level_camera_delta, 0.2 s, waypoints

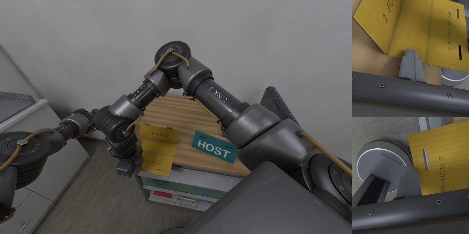R -169 531 254, 0 100 0, 22 0 98, 0. L -197 524 400, 78 61 -15, -19 1 -98, 0. Base. Head -32 42. Camera 540, 0 66 75, 100 0 0

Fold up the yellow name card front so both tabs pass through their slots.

R500498504500500500501 L501507500499500501501 B500500500 E501500
